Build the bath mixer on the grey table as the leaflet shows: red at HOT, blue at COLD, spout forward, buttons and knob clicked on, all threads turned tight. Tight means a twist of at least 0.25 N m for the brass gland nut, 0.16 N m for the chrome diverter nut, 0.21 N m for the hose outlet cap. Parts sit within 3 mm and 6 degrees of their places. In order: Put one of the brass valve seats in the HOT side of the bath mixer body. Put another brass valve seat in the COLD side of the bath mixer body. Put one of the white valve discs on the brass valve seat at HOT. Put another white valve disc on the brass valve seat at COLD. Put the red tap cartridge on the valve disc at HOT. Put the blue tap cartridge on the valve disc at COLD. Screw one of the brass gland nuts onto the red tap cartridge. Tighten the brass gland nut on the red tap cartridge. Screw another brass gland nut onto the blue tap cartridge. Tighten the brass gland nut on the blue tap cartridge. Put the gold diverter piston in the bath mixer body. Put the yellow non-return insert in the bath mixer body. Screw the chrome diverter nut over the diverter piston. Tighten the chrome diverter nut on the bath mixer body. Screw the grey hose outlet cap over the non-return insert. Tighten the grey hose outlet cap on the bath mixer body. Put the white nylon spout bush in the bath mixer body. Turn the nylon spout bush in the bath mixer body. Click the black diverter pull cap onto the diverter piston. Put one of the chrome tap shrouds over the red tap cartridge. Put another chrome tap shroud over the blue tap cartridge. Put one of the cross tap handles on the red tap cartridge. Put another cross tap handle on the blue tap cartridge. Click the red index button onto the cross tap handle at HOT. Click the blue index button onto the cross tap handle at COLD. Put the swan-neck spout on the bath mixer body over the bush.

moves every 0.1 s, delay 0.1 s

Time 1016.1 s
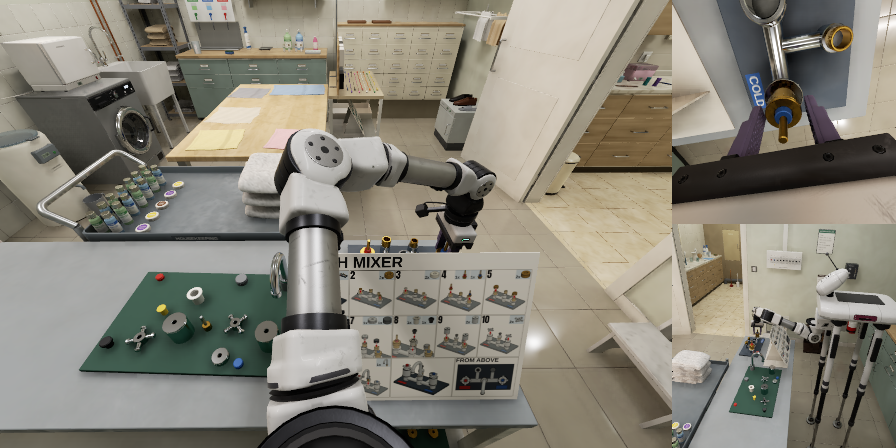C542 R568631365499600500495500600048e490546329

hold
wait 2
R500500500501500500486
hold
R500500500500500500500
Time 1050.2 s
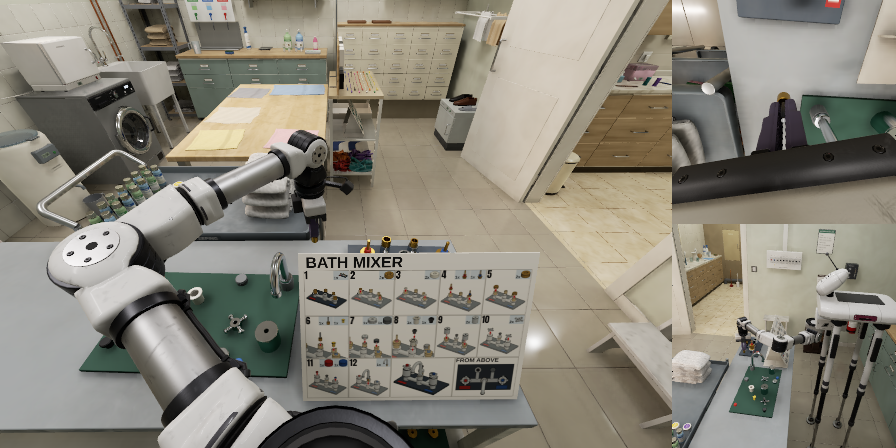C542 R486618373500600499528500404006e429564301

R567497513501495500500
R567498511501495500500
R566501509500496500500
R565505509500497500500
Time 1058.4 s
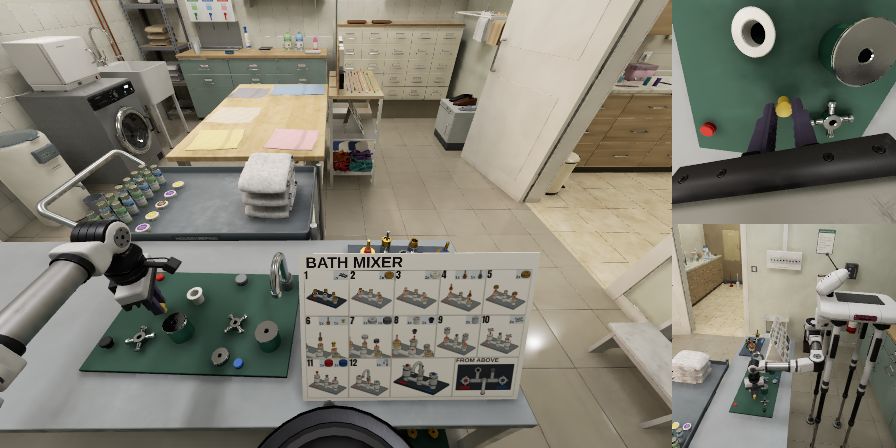C542 R393641332500600500537500407019e408577243

R508447504
R516441507
R528443512
R541452517
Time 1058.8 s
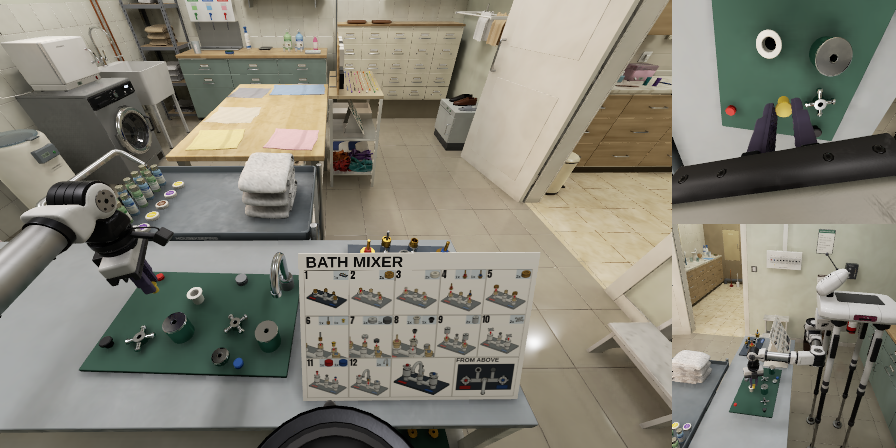C542 R397619334499600500537500407019e409568244

R551466522
R558480525
R561492526
R563499526
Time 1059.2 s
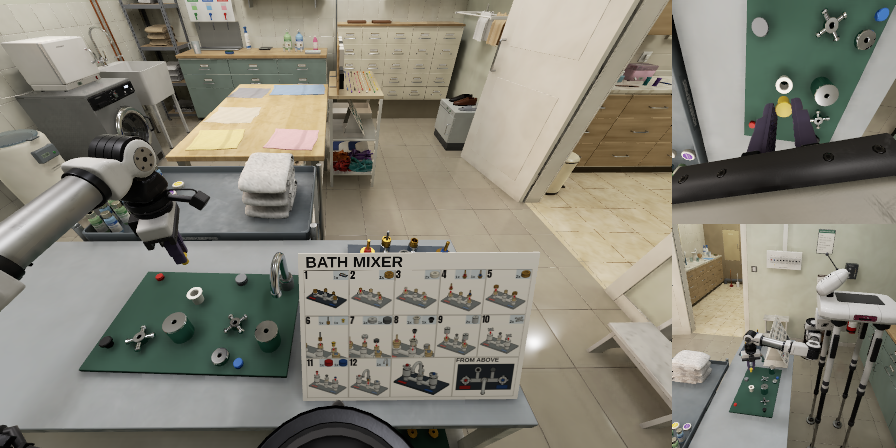C542 R418607343499600499537500407019e411559252

R564502526
R565503525
R565503524
R565503523
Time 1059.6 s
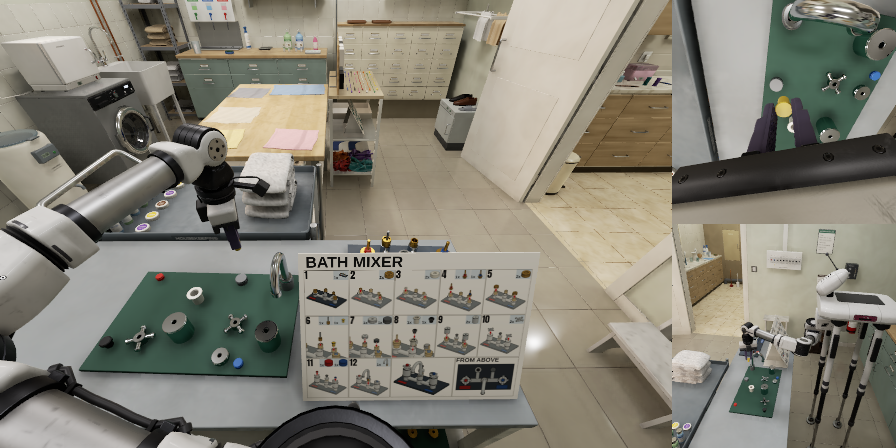C542 R444608353499600499537500407019e414556267

R564503522
R565503521
R566503520
R566503519
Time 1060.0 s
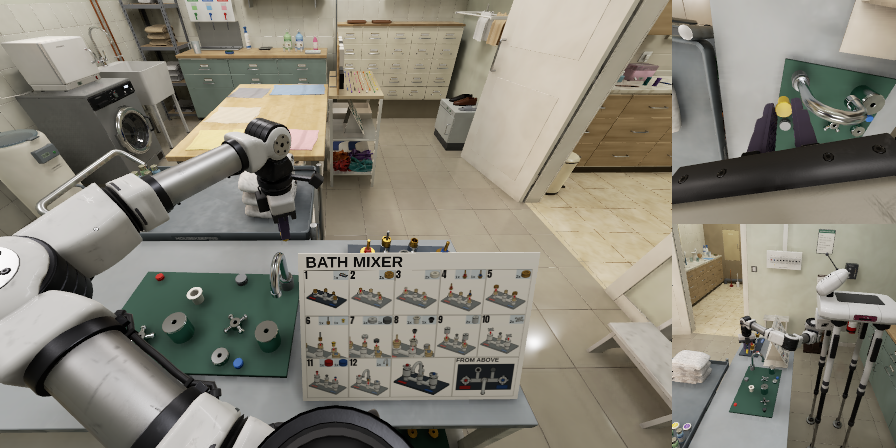C542 R470609362499600500537500407019e421554284

R566503518
R566502517
R567502516
R567502515
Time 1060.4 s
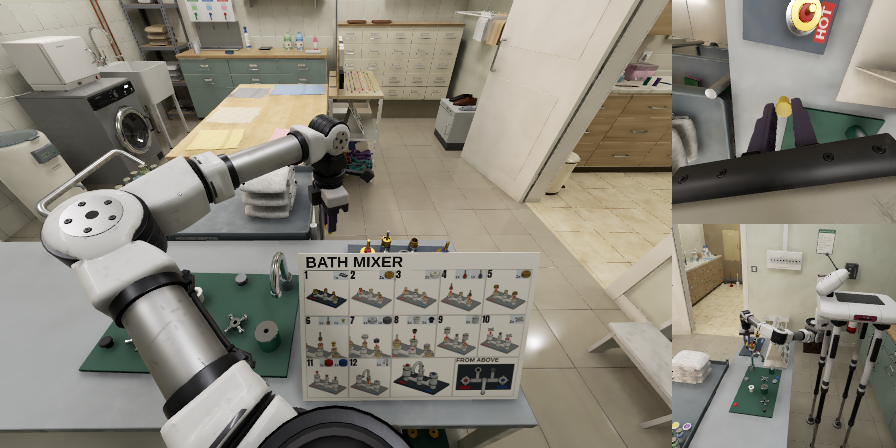C542 R497610370499600500537500407019e434553302

R567503513
R567503512
R567504512
R567507512
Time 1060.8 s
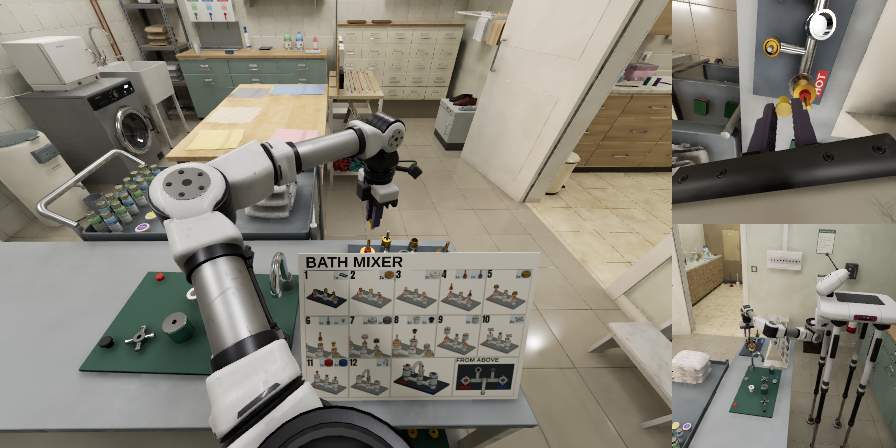C542 R524611376499600500537500407019e452553318

R564515511
R559525510
R545531508
R527531505
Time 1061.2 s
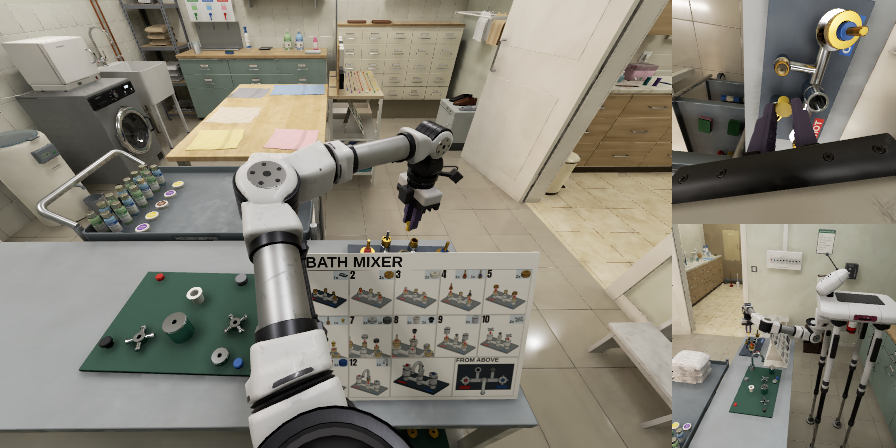C542 R549618380499600500537500407019e473557329

R510523502
R502511501
hold
hold
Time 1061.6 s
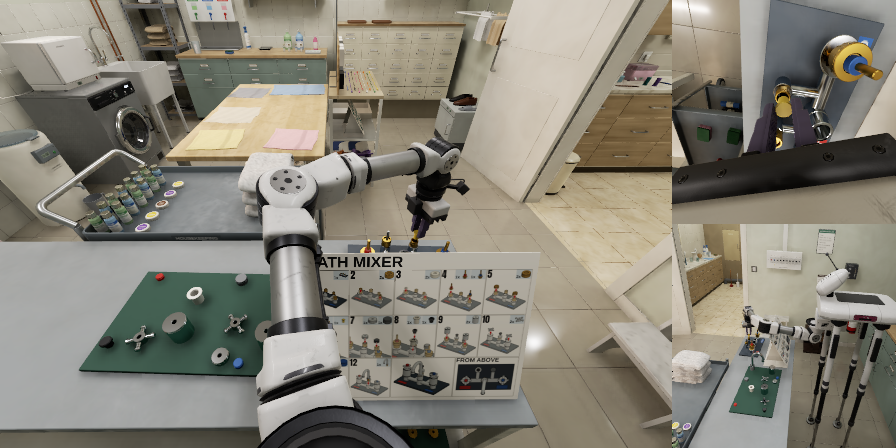C542 R554626381499600500537501407019e479562332

hold
R499505501
R499509501
R500513501
R500512500
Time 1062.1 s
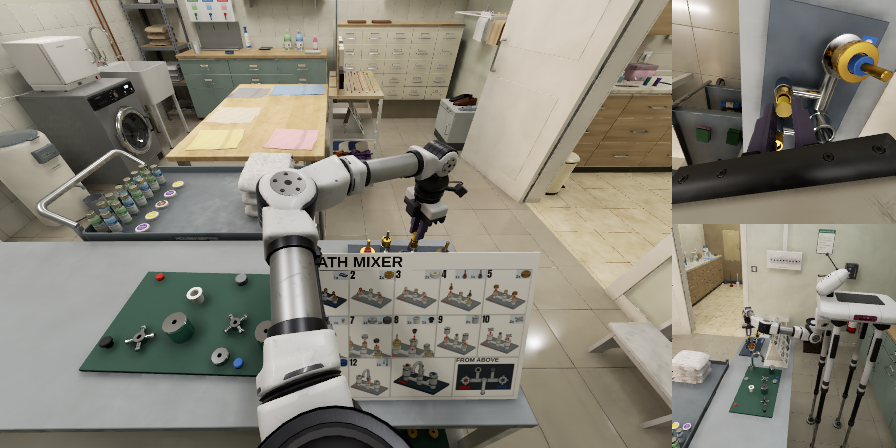C542 R554628381499600500537501407019e479563332

R500510500
R500508500
R500505500
hold
